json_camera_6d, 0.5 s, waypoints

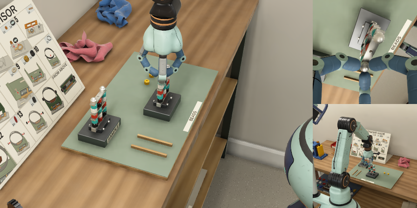R 12 -65 1192, -3 78 62, 87 32 -36, 15, tips 0 -16 132, 13 8 132, -13 8 132. Base. Camera 815, 4 -78 -62
{"arm": {"position": [0.012, -0.065, 1.192], "rotation": [0.484, -0.535, 0.693, 0.875, 0.321, -0.363], "gripper": 0.015, "thumb": [0.000, -0.016, 0.132], "index": [0.013, 0.008, 0.132], "middle": [-0.013, 0.008, 0.132]}, "base": [0.000, 0.000, 0.000]}

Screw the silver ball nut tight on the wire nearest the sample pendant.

{"arm": {"position": [0.011, -0.065, 1.192], "rotation": [0.982, -0.093, 0.165, 0.187, 0.614, -0.767], "gripper": 0.000, "thumb": [0.000, -0.010, 0.131], "index": [0.008, 0.004, 0.130], "middle": [-0.007, 0.004, 0.130]}, "base": [0.000, 0.000, 0.000]}
